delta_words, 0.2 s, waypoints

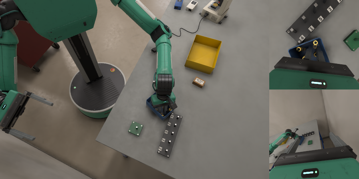R -331 523 169, 90 30 -31, -38 20 -90, 110. L 115 837 306, 3 95 -32, -98 -4 -19, 17. Camera 856, -3 88 47, 100 3 0

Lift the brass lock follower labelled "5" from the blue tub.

R right 1 L down 4 tipaway 0 close 17
